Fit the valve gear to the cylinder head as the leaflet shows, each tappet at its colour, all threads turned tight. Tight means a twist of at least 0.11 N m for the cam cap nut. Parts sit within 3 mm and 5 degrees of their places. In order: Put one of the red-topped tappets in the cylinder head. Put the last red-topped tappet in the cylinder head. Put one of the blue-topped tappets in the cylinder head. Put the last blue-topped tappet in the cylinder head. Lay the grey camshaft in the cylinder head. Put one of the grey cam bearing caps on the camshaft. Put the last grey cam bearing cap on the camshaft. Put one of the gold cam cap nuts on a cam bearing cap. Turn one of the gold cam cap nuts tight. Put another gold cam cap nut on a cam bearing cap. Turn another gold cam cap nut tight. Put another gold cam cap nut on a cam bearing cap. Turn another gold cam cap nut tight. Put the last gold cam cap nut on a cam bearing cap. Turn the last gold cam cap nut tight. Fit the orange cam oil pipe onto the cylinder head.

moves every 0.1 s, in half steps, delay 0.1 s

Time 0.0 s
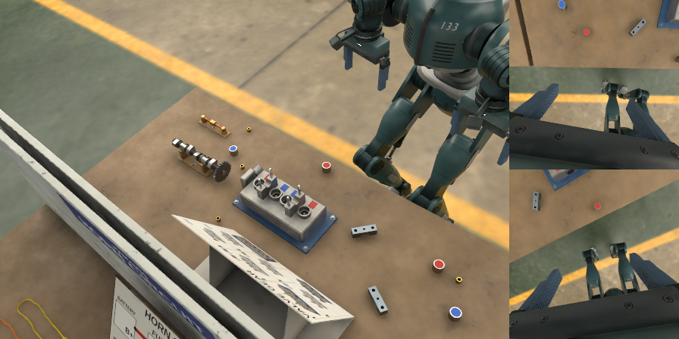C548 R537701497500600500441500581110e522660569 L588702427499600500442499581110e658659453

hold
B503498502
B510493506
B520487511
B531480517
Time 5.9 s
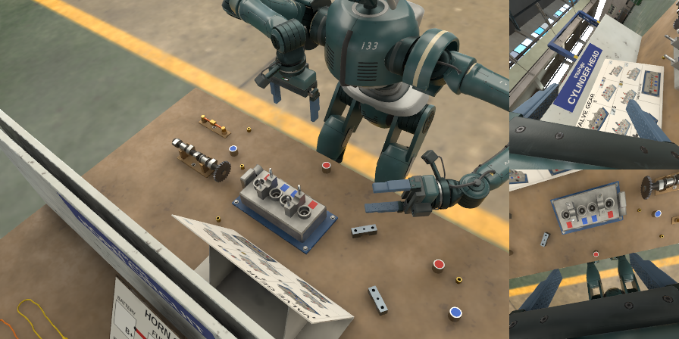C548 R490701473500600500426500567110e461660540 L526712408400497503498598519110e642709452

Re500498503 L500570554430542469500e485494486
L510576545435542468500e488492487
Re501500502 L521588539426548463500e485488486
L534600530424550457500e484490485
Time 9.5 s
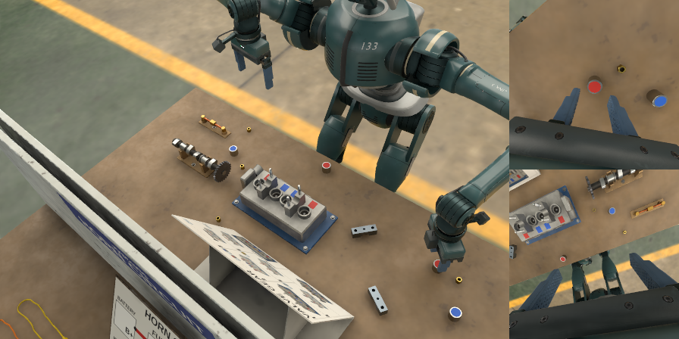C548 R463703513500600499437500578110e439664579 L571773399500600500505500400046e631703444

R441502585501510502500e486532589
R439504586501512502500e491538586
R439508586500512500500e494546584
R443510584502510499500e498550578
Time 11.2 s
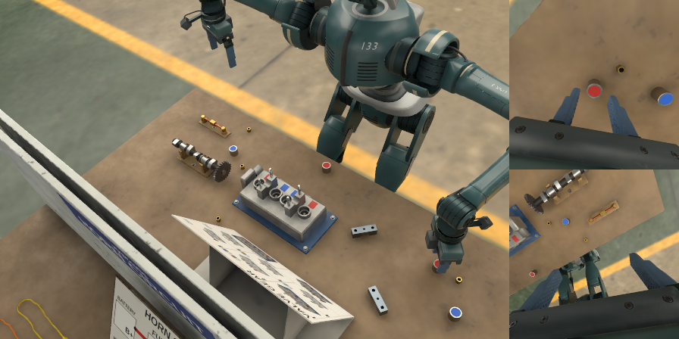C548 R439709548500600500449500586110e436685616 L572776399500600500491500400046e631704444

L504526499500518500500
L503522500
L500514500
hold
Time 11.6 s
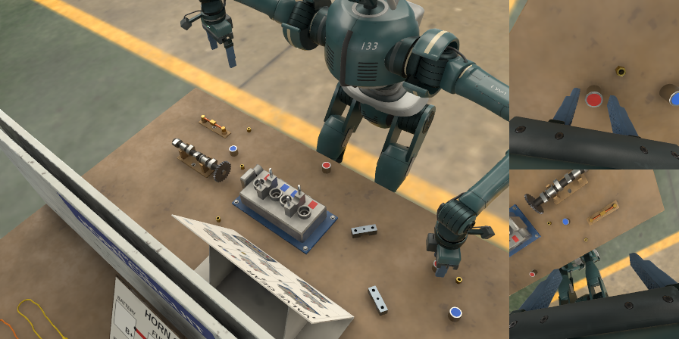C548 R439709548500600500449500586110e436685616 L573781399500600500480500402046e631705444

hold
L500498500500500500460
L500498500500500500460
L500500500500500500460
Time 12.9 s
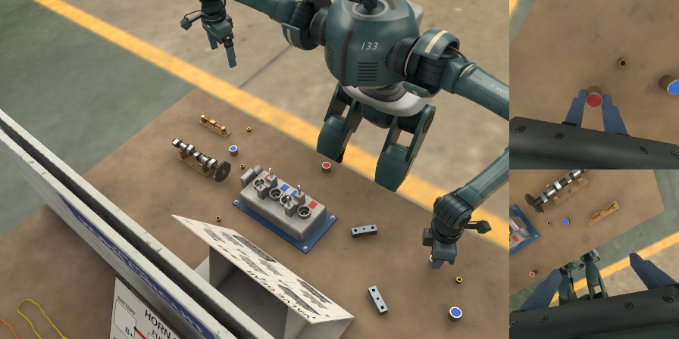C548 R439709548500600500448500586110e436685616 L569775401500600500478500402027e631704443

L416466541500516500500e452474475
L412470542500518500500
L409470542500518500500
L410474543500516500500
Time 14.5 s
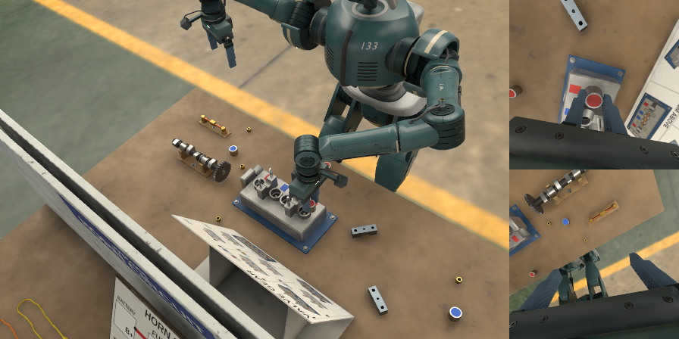C548 R439709548500600500449500586110e436685616 L494756437500600500435501424027e570690435

L483516507e482508503
L497514502
L500504500
hold
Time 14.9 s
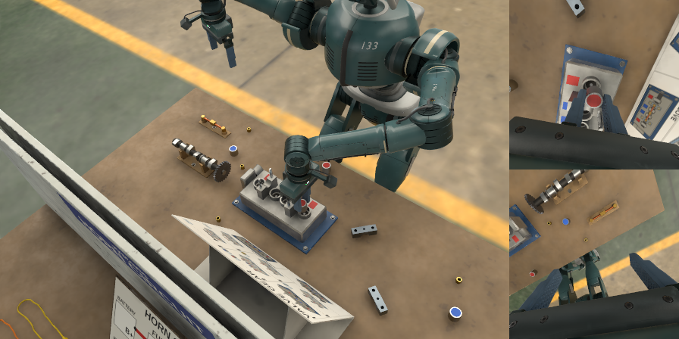C548 R439709548500600500448500586110e436685617 L490758439500600500433500425027e564690436

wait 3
L500502500
L503506500
L504510502
L505512504
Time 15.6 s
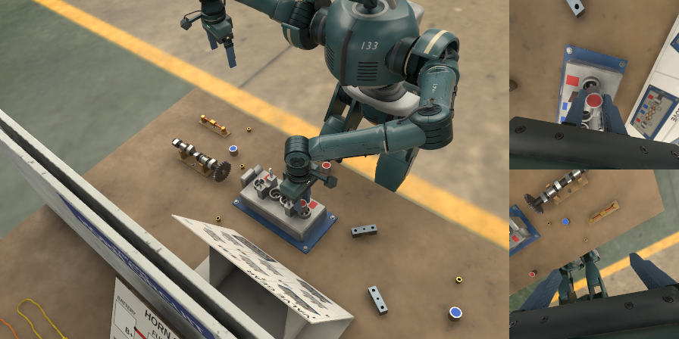C548 R439709548500600500449500586110e436685617 L490759439500600500433500425027e564690436

L504512505
L502510503
L502510503
L503512500
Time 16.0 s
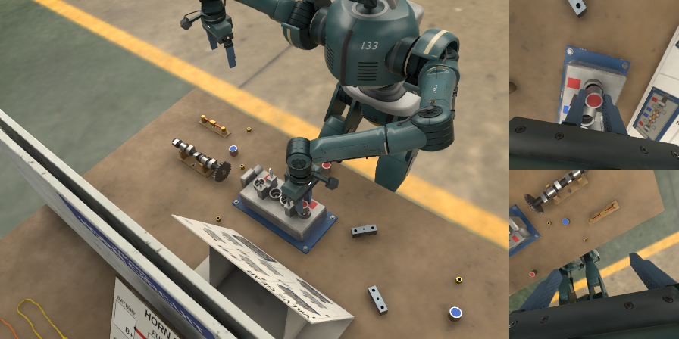C548 R439709548500600500449500586110e436685617 L491761440500600500433500425027e565691436

L502512499
L500510500
L500512500
L502512499
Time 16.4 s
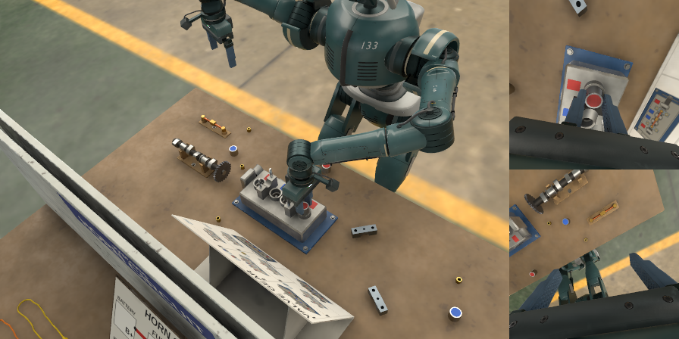C548 R439709548500600500449500586110e436685617 L491763440500600500433500425027e565692436

L502512499
L502512499
L502508499
hold
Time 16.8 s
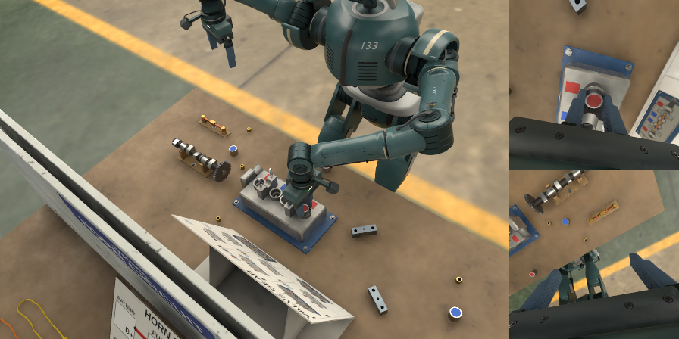C548 R439709548500600500449500586110e436685617 L491766440500600501433500425027e565694435

hold
L502502499499500498510
hold
L500502500500500500500
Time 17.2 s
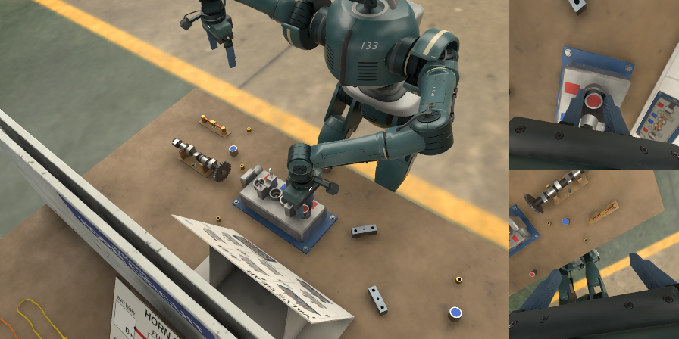C548 R439709548500600500448500586110e436685617 L491766440500600500433500425035e565694435

hold
L501496502
L501482502
L502464503
R500500500 L517446513500504500500
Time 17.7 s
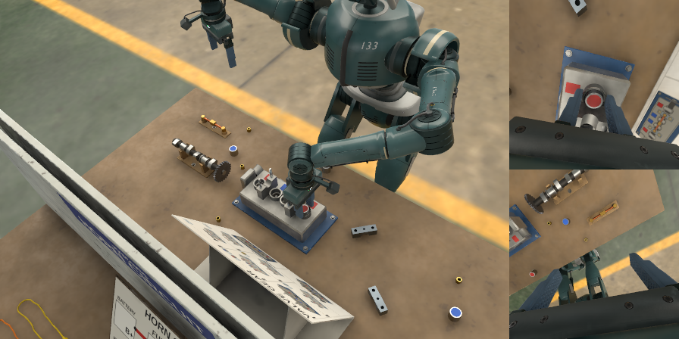C548 R439709548500600500448500586110e436685617 L491765440500600500433500425037e565693435

L534444527500512500509
L552466544500524500500
L560492555500532500500e548484495
L559508564500536500500
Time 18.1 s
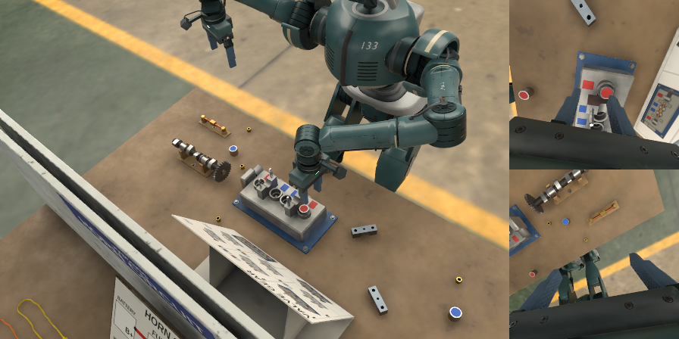C548 R439709548500600500448500586110e436685617 L498755446500600500427500432046e572688435

L552516571499538498500
L541518576500538497500
L533520582502538499500
L521522583500536500500
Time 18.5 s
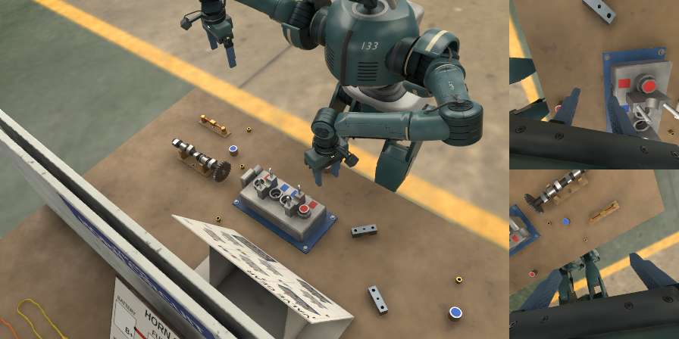C548 R439709548500600500449500586110e436685616 L509757460500600499411500455046e578687434

L514524587500536500500e463498507
L502528588502536499500e444500511
L496534582502534499500
L491546569500524500500
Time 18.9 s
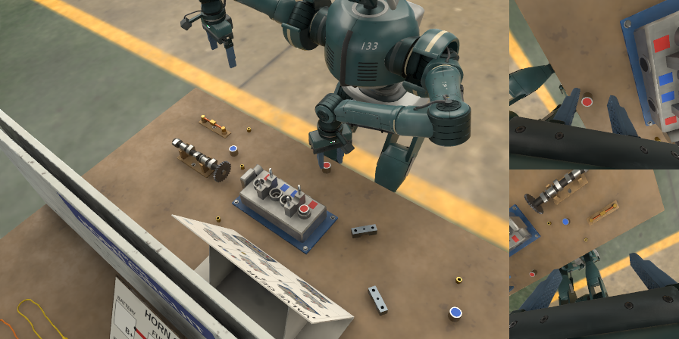C548 R439709548500600500448500586110e436685616 L513763479500600499402500481046e571687435

L489552550500514500500
L493544525
L498530507500502500500
L500514500
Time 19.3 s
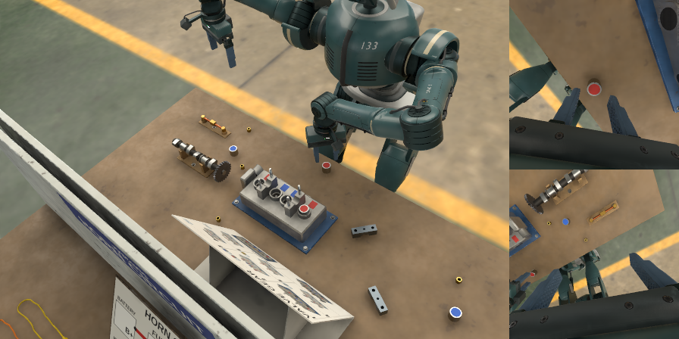C548 R439709548500600500449500586110e436685616 L511772490500600499400500494046e559692438

hold
hold
L502516499502500499500
L500530497
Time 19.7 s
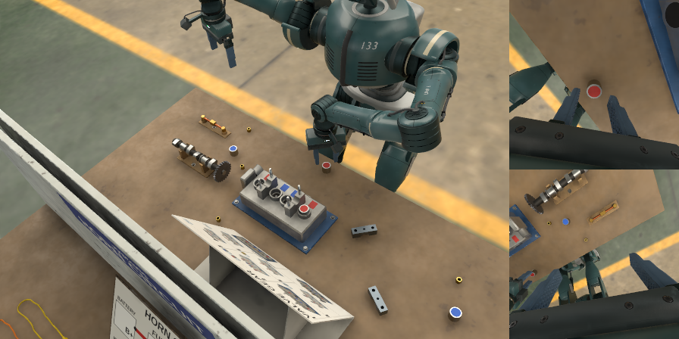C548 R439709548500600500448500586110e436685617 L511774490500600499400500494046e559693438

L500532497
L499522498
L500512500
hold
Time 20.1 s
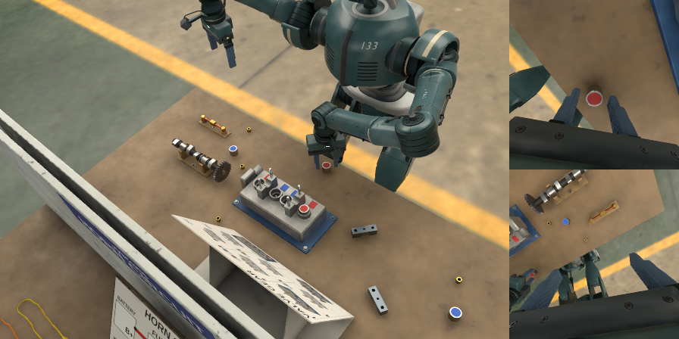C548 R439709548500600500449500586110e436685617 L511780490500600500400500494046e558697437

hold
L500500500501500502460
L500500500501500502460
L500500500500500500460
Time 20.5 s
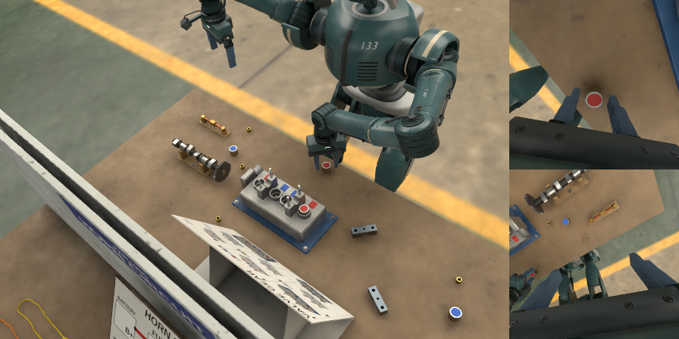C548 R439709548500600500449500586110e436685617 L511781490500600500400500494044e558697437

L500500500500500500465
hold
hold
L500498500
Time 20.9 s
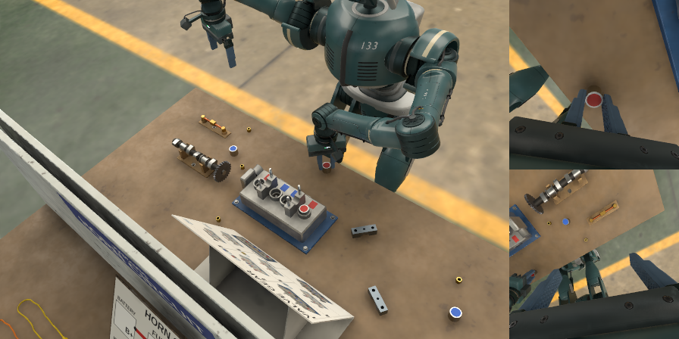C548 R439709548500600500449500586110e436685617 L511781490500600501400500494027e558698437

L498484501
L494468502
L474452504500494500500e487468512
L449442508500486500500
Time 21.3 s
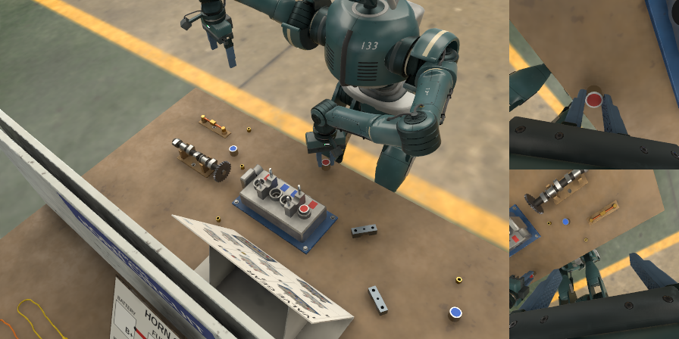C548 R439709548500600500449500586110e436685616 L510776490500600501400500494027e559696437

L426442507500476500500
L415446503500466500500
L411448493500464500500
L412452485500464500500
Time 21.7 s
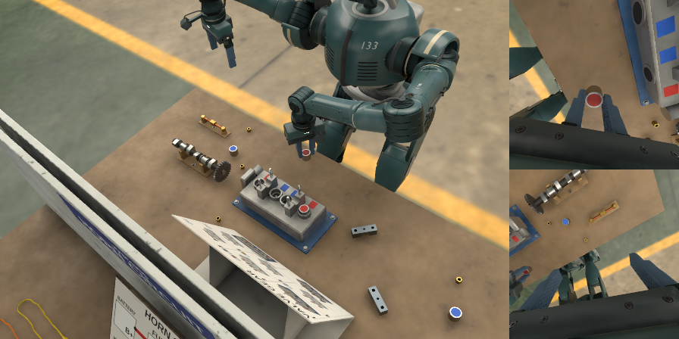C548 R439709548500600500449500586110e436685617 L493764491500600501404500474027e551690443

L414456474500464500500
L417458464498464501500
L423462452500464503500
L429468443500462503500
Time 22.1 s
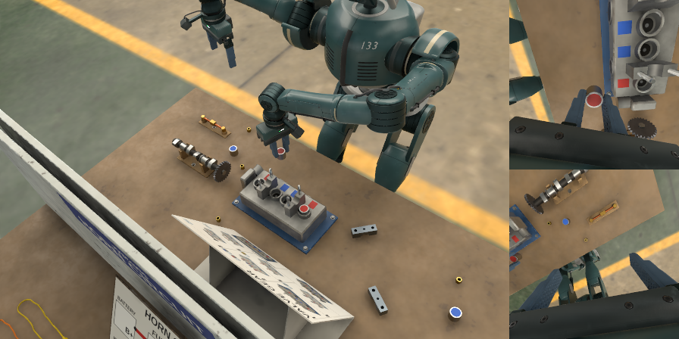C548 R439709548500600500449500586110e436685617 L475754485501600500414501449027e542687449

L436478436500462500500
L443492435498466501500
L459522448498478501500
L476548463498490501500
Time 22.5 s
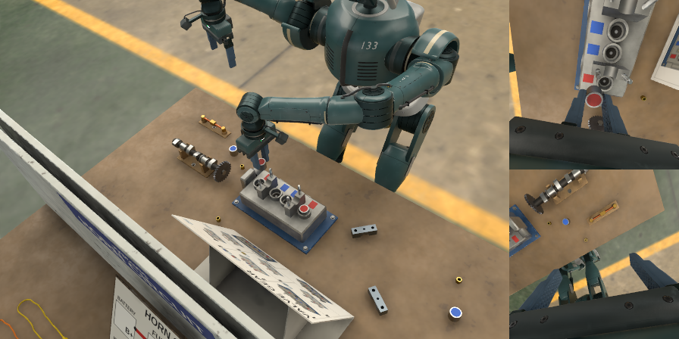C548 R439709548500600500448500586110e436685617 L462751472500600501431501428027e536689454

L489550481
L498536494
L500518500
hold
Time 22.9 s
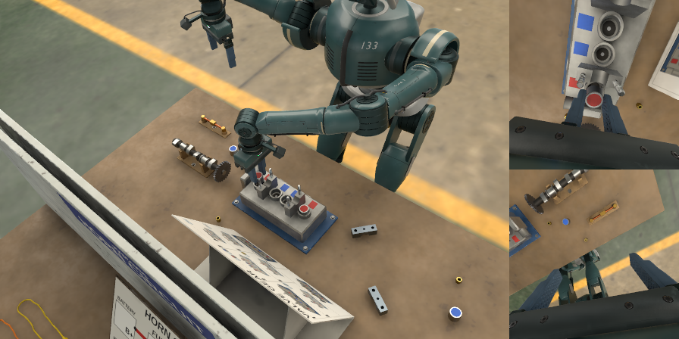C548 R439709548500600500448500586110e436685617 L460760469500600500432500427027e534694454

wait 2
L500502500
L500506500
L500508500
L500510500
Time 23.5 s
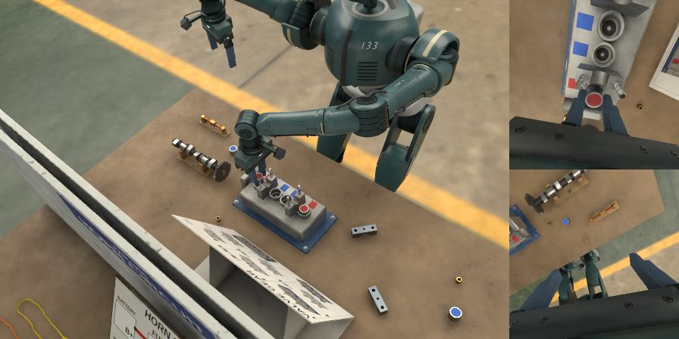C548 R439709548500600500449500586110e436685617 L460761469500600500432500427027e533695454

L500512500
L500512500
L500512500
L500512500
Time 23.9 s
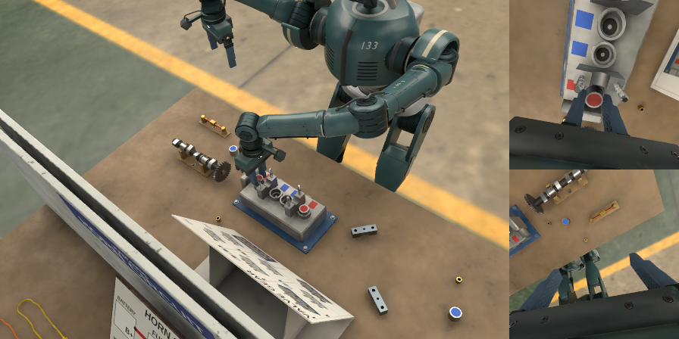C548 R439709548500600500449500586110e436685617 L460763469500600500432500427027e533696454

L500512500
L500512500
hold
L500502500
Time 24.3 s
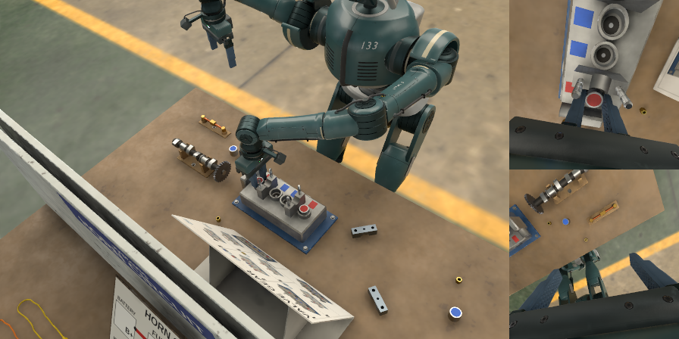C548 R439709548500600500449500586110e436685617 L460766469500600500432500427027e533698454

hold
hold
L500502500500500500510
hold
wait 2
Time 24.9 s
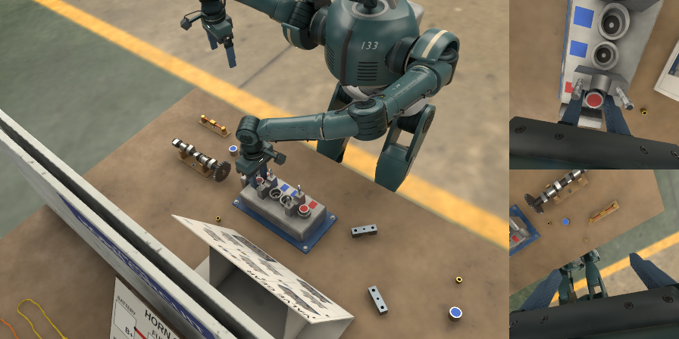C548 R439709548500600500448500586110e436685617 L460766469500600500432500427037e533698454

L500498500e501492502
L501484502
L500464500
L502438499
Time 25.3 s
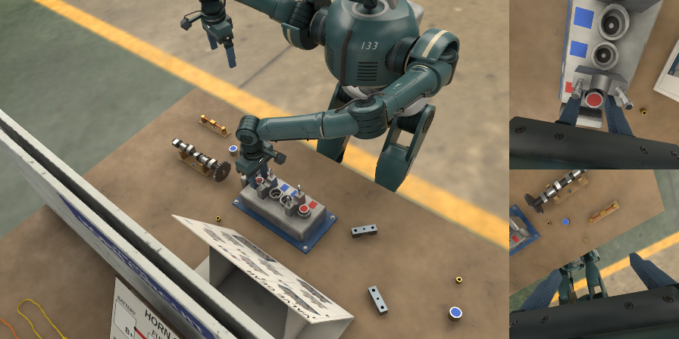C548 R439709548500600500449500586110e436685617 L460765469500600500432500427037e533696454

L506420495500498500510
L524414482500494500500
L543420464500490500500
L561442448503482500500
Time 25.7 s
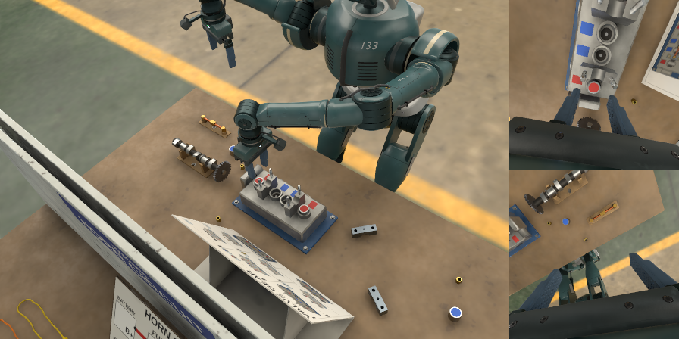C548 R439709548500600500449500586110e436685617 L462750467500600500433500425047e536688453

L573468437502476499500
L578488433502474499500
L579500432500472500500e582490460
L581508431500472500500e583494464
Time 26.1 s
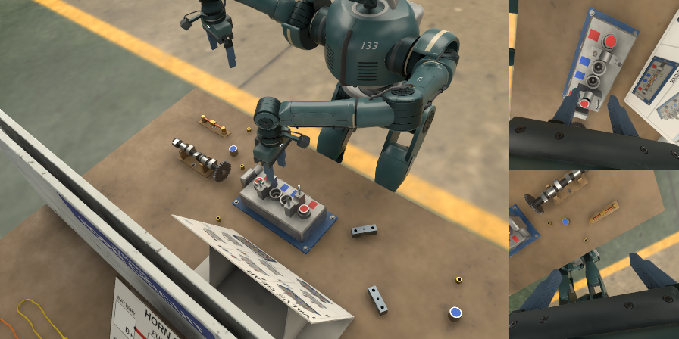C548 R439709548500600500448500586110e436685617 L476741454500600501446500416047e552683444

L581512431502472499500e581502468
L580518429502474499500
L579522432499474498500
L578524433499474498500
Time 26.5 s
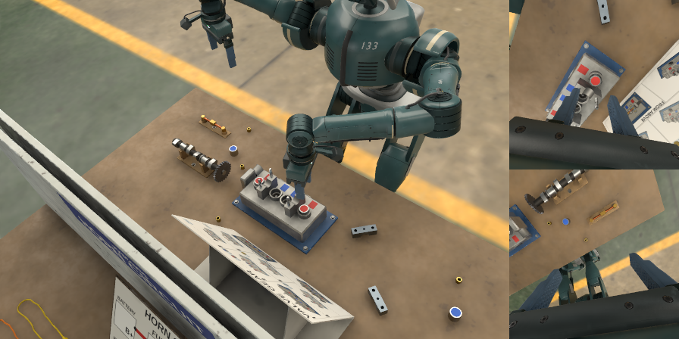C548 R439709548500600500448500586110e436685617 L494744439499600501465500406047e570684437

L579526432500472500500
L579528432502472499500
L578528433502474499500
L575528433500474500500e560514498
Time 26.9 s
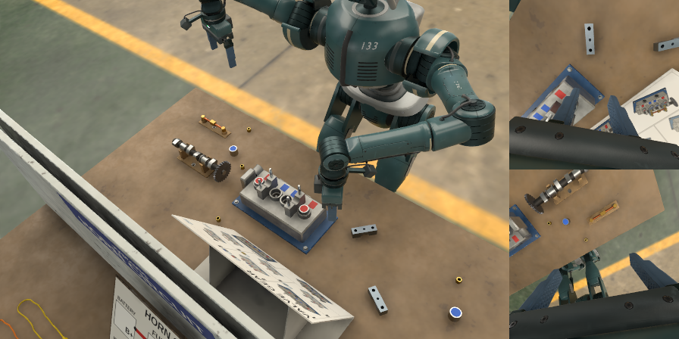C548 R439709548500600500448500586110e436685617 L511749424500600501485501401047e586688433

L575526433500474500500e558512502
L578526433500474500500e554516503
L579528432499474498500
L576528432499474498500
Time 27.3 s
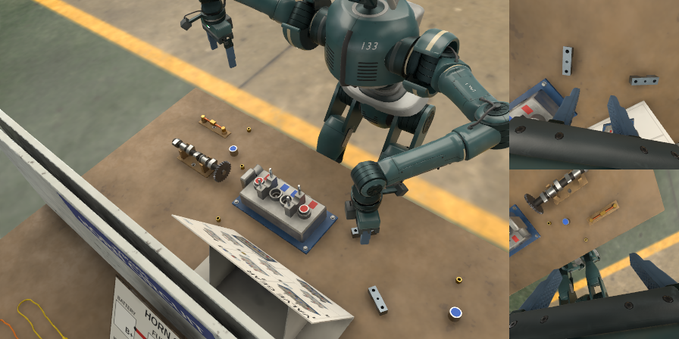C548 R439709548500600500449500586110e436685616 L528755409500600501505501400047e599691433

L576528432500474500500
L578528433500474500500
L579528432499472498500
L576528432499472498500
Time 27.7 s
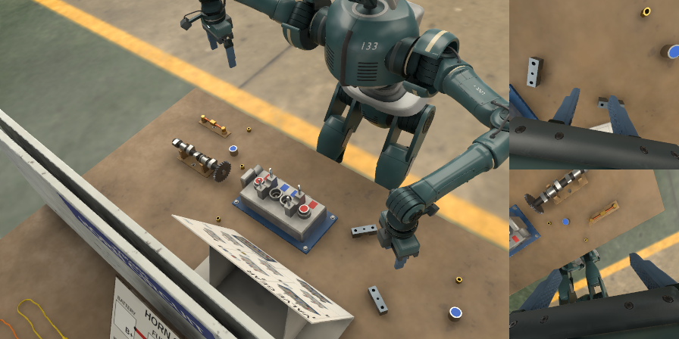C548 R439709548500600500448500586110e436685616 L545761395500600501524501403047e608696434

L578528433500474500500e515510504
L578528433498474501500
L576528435497474500500
L570530439499478498500
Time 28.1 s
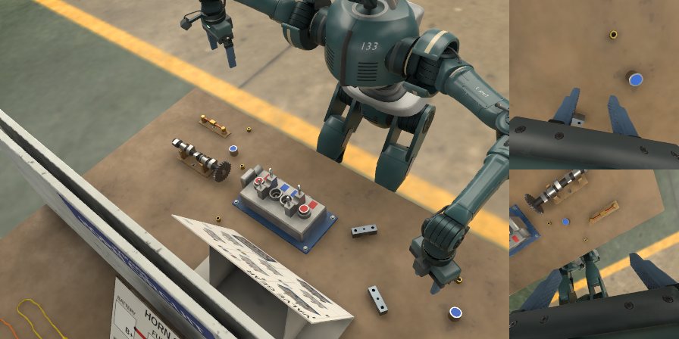C548 R439709548500600500448500586110e436685616 L561767380500600501543501410047e612699435

L557526449500484500500
L537522466500490500500
L518518484
L505510494
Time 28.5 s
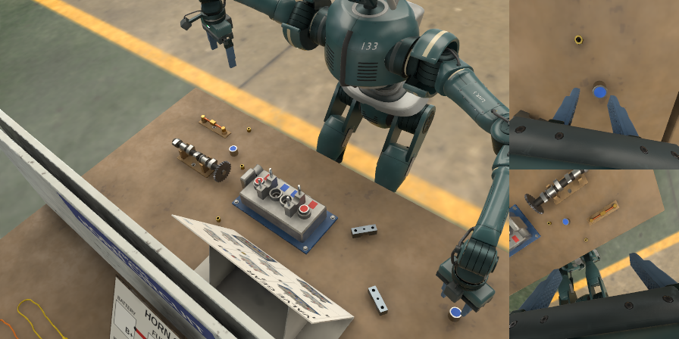C548 R439709548500600500449500586110e436685616 L574773369500600501555501416047e610703434

hold
hold
L500502500
L499516496497500500500
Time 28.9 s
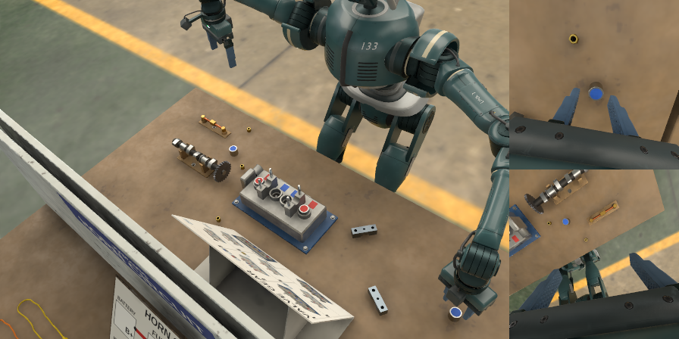C548 R439709548500600500449500586110e436685616 L574774369500600501555501416047e609704434

L499530491
L500530493
L500524497
L500514500
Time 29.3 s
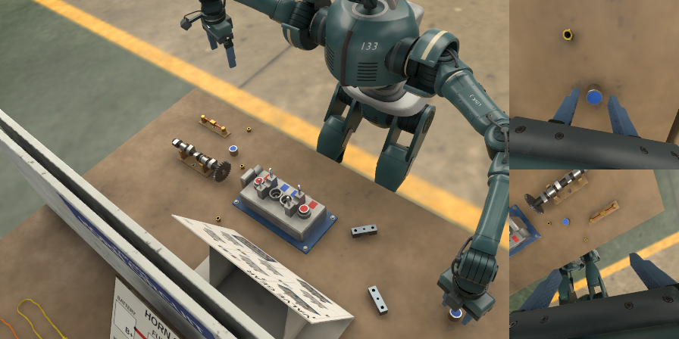C548 R439709548500600500448500586110e436685616 L574780367500600500555500416047e607706433

hold
hold
L500500500500500500460
L500500500500500500460
L500500500500500500460
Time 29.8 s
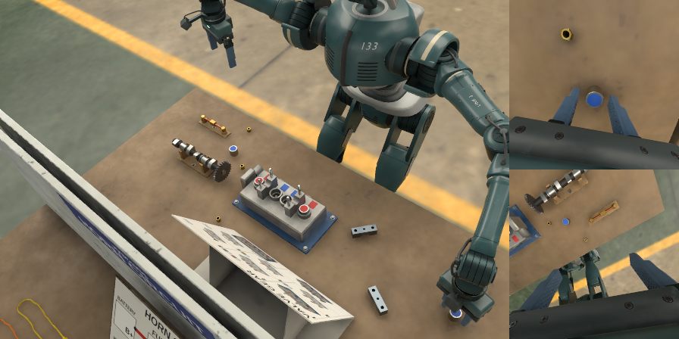C548 R439709548500600500448500586110e436685616 L574781367500600500555500416043e607707433

L500500500500500500466
hold
hold
L500496500
L500484500
